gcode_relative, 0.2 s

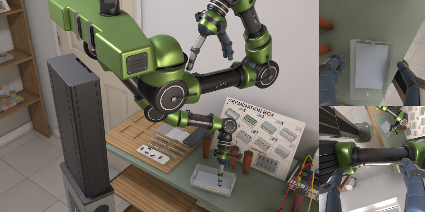R 245 -238 1645, 0 0 -100, 100 0 0, 126, tips 0 -75 146, 12 74 147, -12 74 147. L 510 -94 934, 6 -10 -99, -82 -57 1, 116, tips 0 67 146, 12 -66 147, -12 -66 147. Base. Camera -431 -1021 2128, 45 71 -54, 84 -53 0

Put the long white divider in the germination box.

T2 G91 G1 X-3.4 Y4.9 Z12.2 A3.0 B2.0 C0.1 S115.8
